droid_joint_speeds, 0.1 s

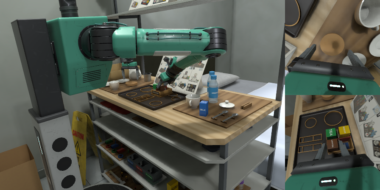R joints 86 37 -109 103 110 -29 141, 559 -15 76, 3 71 -71, 100 -5 0, 44. L joints 74 58 -85 98 -99 83 -113, 589 362 70, 0 0 -100, -45 89 0, 110. Torso joints 688. Base. Camera -306 -942 427, 58 76 -30, 78 -63 -8

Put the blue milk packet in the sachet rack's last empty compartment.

[0.12, 0.10, 0.05, 0.12, 0.04, -0.10, 0.06, 0.60, 0.00, 0.00, 0.00, 0.00, 0.00, 0.00, 0.00, 0.00, 0.000, 0.000, 0.000, 0.00]
